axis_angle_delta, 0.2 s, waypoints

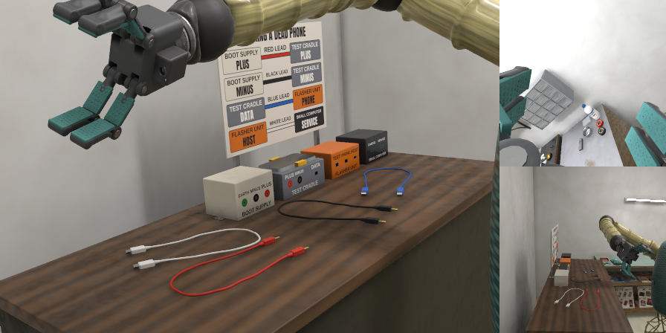R 420 448 364, -30 94 -18, 48 -1 -88, 112. Base. Camera -106 685 400, 74 -63 -24, -67 -74 -8

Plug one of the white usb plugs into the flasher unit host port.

position: -1.8 -2.7 -1.6; rotation: -0.22 -0.42 0.88 11.4
base: 0.0 0.0 0.0
